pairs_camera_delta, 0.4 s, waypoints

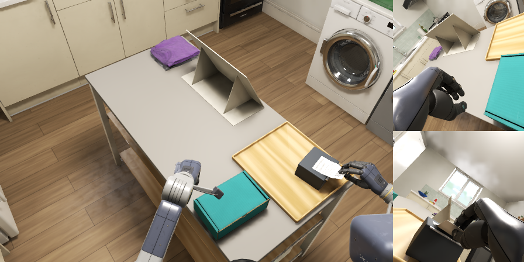R 532 151 1186, -61 -10 79, -38 -83 -41, 0, tips 15 42 123, 21 53 125, 4 53 125, -12 48 121, -28 50 109. L -8 165 1066, 3 51 86, -18 85 -50, 10, tips 15 -34 124, 21 -59 125, 4 -59 125, -13 -60 122, -28 -62 109. Base. Camera 1111, 0 -65 -76

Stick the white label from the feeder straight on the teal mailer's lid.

R: position x=+19 y=-19 z=-50 rotation rx=-0.5 ry=+0.2 rz=+0.1 thumb thumb_x=+1 thumb_y=+8 thumb_z=-3 index index_x=-1 index_y=-6 index_z=-2 middle middle_x=+0 middle_y=-2 middle_z=-1 ring ring_x=+0 ring_y=+0 ring_z=+1 little little_x=+0 little_y=+0 little_z=+0 | L: position x=-1 y=+0 z=+1 rotation rx=+0.0 ry=+0.6 rz=+0.2 grip=-1 thumb thumb_x=+0 thumb_y=+0 thumb_z=+0 index index_x=+0 index_y=+0 index_z=+0 middle middle_x=+0 middle_y=+0 middle_z=+0 ring ring_x=+0 ring_y=+0 ring_z=+0 little little_x=+0 little_y=+0 little_z=+0 | base forward=+0 left=+0 turn_left=+0.0
